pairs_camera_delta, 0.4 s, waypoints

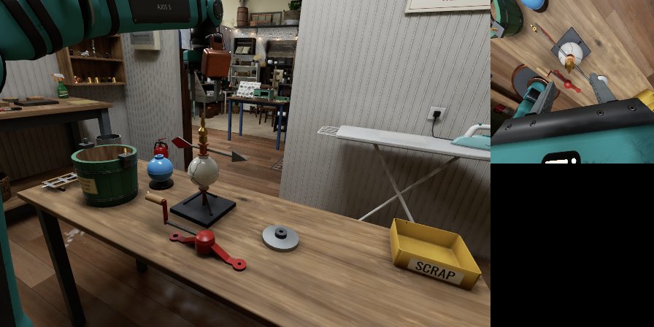R -122 -203 711, -5 93 36, 87 -14 48, 65. Camera 471, 5 -93 -36

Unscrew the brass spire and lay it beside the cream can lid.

position x=-13 y=+106 z=+40
